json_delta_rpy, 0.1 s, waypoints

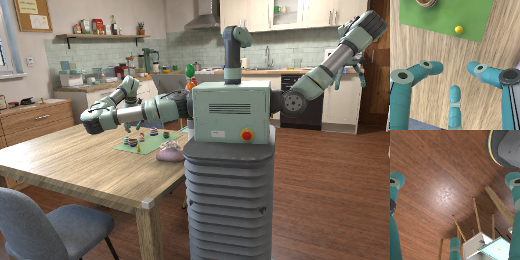R 425 -459 346, 0 0 -100, 0 100 0, 142, tips 0 -82 147, 71 41 147, -71 41 147. L 216 564 166, 18 18 -97, 47 -88 -8, 39, tips 0 28 147, 24 -14 147, -24 -14 147. Base. Camera -1021 -160 552, 92 28 -29, 28 -96 -5

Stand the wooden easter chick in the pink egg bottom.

{"right": {"position": {"x": 0.4, "y": 0.1, "z": -0.2}}, "left": {"position": {"x": 48.0, "y": 13.9, "z": -60.0}, "rotation": {"roll": -0.3, "pitch": -0.5, "yaw": 0.0}, "grip": 0.28, "thumb": {"thumb_x": 0.0, "thumb_y": 0.6, "thumb_z": 0.0}, "index": {"index_x": 0.3, "index_y": -0.2, "index_z": 0.1}, "middle": {"middle_x": -0.2, "middle_y": -0.2, "middle_z": 0.1}}}
